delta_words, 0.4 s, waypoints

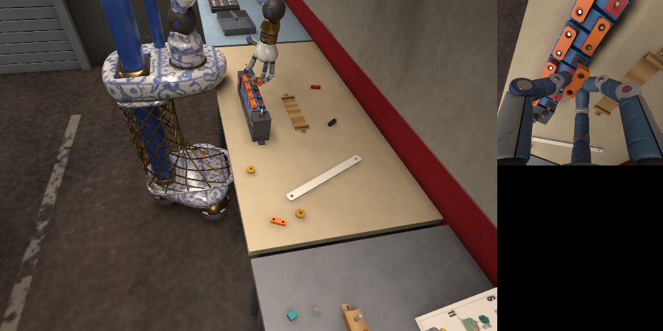R 66 600 970, -10 99 -1, 97 10 22, 11, tips 0 -20 146, 8 8 144, -7 8 143. Base. Camera 1607, 2 75 66, 100 -3 0

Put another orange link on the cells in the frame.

R left 6 down 10 near 7 cw 2 close 11t500508497i498495498m502495498 B500500500
